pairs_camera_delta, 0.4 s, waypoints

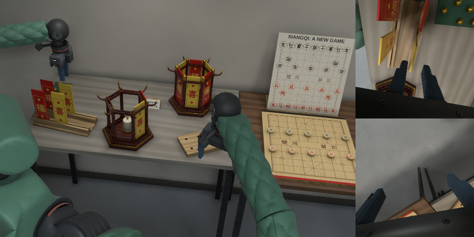R 125 132 1369, -4 78 62, -86 -35 38, 110. L -469 -177 1834, -4 78 63, 25 -60 76, 26. Base. Camera 1256, 4 -78 -63

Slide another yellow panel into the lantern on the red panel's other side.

R: position x=+0 y=+0 z=+0 | L: position x=-2 y=+34 z=+29 rotation rx=+0.0 ry=+0.5 rz=+0.5 | base forward=+0 left=+0 turn_left=+0.0
